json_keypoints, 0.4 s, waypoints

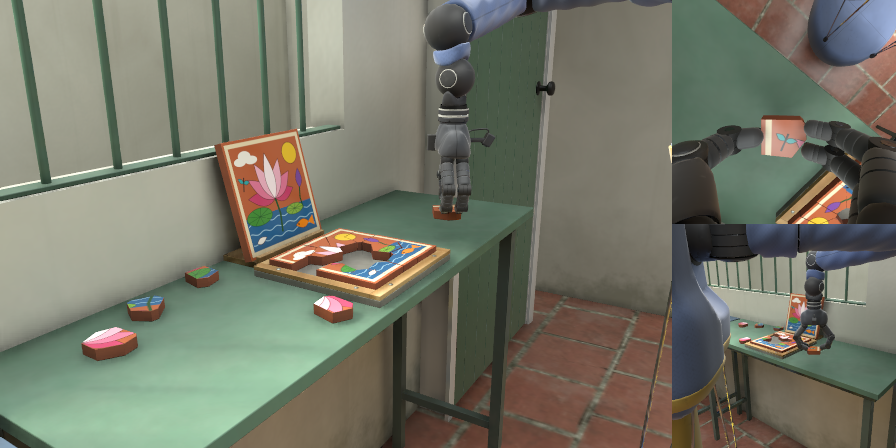R 426 -465 863, 1 0 -100, 10 99 0, 46, tips 0 -36 161, 15 32 160, -15 32 161. Base. Camera 753 712 1189, -7 -96 -28, -100 8 -2
{"arm": {"points": [424.3, -465.2, 982.8, 422.4, -498.1, 862.9, 429.1, -432.7, 862.8], "thumb": [0.0, -36.0, 160.5], "index": [15.2, 32.3, 160.5], "middle": [-15.2, 32.2, 160.6]}, "base": [0.0, 0.0, 0.000]}

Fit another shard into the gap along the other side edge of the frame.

{"arm": {"points": [515.8, -406.3, 985.1, 533.9, -425.7, 865.3, 501.3, -386.4, 864.9], "thumb": [0.0, -27.3, 157.0], "index": [15.2, 24.9, 158.2], "middle": [-15.2, 24.9, 158.1]}}
